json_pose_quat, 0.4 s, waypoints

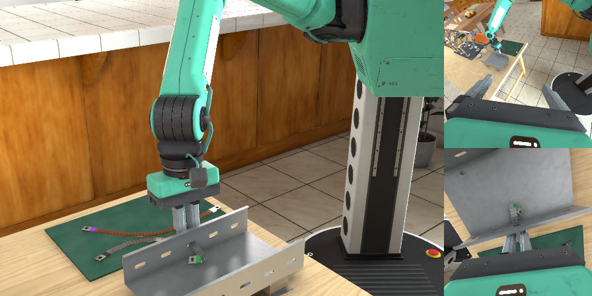R 645 -567 45, 6 4 -100, 50 -86 -1, 10. L 595 -4 401, -20 -78 -59, -82 46 -34, 110. Camera 1400 -510 526, -92 0 -39, 0 100 0
{"right": {"position": [0.645, -0.567, 0.045], "rotation": [0.012, -0.965, -0.260, -0.032], "gripper": 0.010}, "left": {"position": [0.595, -0.004, 0.401], "rotation": [0.288, 0.385, -0.805, 0.348], "gripper": 0.110}}

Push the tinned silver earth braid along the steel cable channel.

{"right": {"position": [0.646, -0.570, 0.082], "rotation": [0.015, -0.951, -0.308, -0.031], "gripper": 0.026}, "left": {"position": [0.595, -0.004, 0.402], "rotation": [0.287, 0.384, -0.805, 0.349]}}
